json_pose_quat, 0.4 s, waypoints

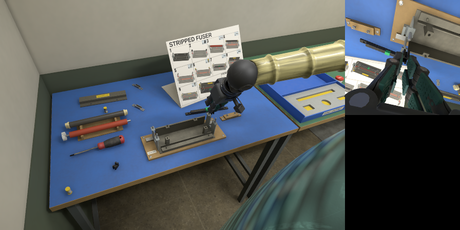R 550 -418 135, 45 -15 -88, 30 95 0, 11. Base. Camera 174 101 671, 55 -47 -69, -63 -78 3
{"arm": {"position": [0.550, -0.418, 0.135], "rotation": [0.242, 0.147, 0.958, -0.039], "gripper": 0.011}, "base": [0.000, 0.000, 0.000]}

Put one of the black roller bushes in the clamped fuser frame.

{"arm": {"position": [0.544, -0.419, 0.124], "rotation": [0.242, 0.140, 0.960, -0.037], "gripper": 0.008}}
